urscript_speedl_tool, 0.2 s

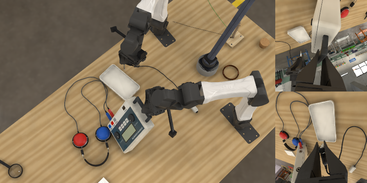R -67 1438 746, -17 93 -34, 62 37 69, 15. L 28 1359 486, -66 69 31, -73 -50 -47, 12. Camera 1590, 0 92 39, 100 0 0

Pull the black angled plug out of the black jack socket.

speedl(in_tool([0.065, -0.003, 0.135, 0.00, 0.51, -0.43]), a=5) # right
rq_move(240) # right
speedl(in_tool([0.003, -0.028, -0.014, -0.05, -0.01, 0.03]), a=5) # left
rq_move(254) # left
